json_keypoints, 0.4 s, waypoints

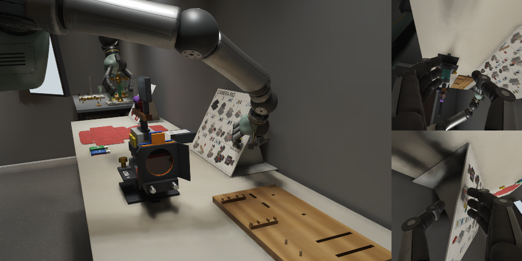R 728 -107 107, 28 68 -68, -82 54 21, 41, tips 0 -31 145, 23 27 147, 0 28 147, -23 27 147. L 457 350 280, 0 -48 -88, 100 1 0, 56, tips 0 38 145, 23 -36 147, 0 -36 146, -23 -36 146. Base. Camera -4 -1038 406, 48 85 -21, 86 -50 -5
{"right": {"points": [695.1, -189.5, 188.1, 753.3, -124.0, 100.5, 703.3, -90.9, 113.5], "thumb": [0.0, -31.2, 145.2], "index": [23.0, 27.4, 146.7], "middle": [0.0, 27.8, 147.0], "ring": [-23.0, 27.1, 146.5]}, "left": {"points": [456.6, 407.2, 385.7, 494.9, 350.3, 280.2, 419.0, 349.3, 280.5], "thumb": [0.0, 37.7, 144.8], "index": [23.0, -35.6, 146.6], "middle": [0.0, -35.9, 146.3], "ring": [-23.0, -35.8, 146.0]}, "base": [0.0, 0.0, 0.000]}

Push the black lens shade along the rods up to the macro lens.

{"right": {"points": [694.3, -168.9, 177.5, 744.5, -97.9, 92.1, 709.8, -75.2, 101.1], "thumb": [0.0, -17.1, 142.2], "index": [23.0, 18.1, 145.7], "middle": [0.0, 17.3, 145.0], "ring": [-23.0, 18.2, 145.5]}, "left": {"points": [456.7, 406.9, 385.8, 495.4, 350.1, 280.2, 418.4, 349.3, 280.5], "thumb": [0.0, 38.6, 144.9], "middle": [0.0, -36.5, 146.3], "ring": [-23.0, -36.1, 146.1]}, "base": [0.4, 0.0, 0.000]}
